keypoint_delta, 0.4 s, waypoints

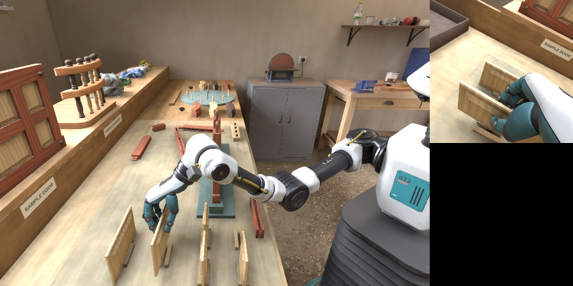R -131 467 458, 0 96 -28, -100 -2 -4, 10, tips 17 34 124, 22 60 125, 3 59 125, -13 58 122, -27 56 109. Base. Camera 598, 0 44 90, 100 -1 0

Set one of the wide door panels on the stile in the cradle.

R463386553448500499469493501t498524490i499486495m500495498r501497499l499499500 B500500500
